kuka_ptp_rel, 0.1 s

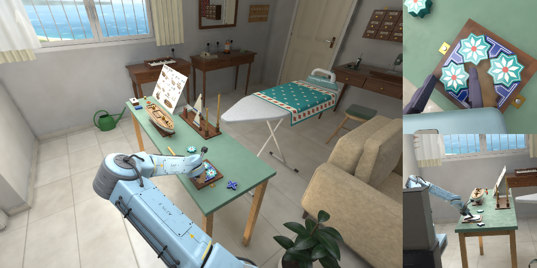R joints -27 71 -62 114 -43 -37 -61, 597 -202 32, 46 -44 -77, -68 -73 1, 63. Torso joints 519. Base. Camera 16 139 724, 70 -42 -58, -51 -86 0

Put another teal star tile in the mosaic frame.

PTP_REL {A1 0.30, A2 -0.67, A3 -0.41, A4 -0.39, A5 -0.64, A6 -0.51, A7 -0.45}
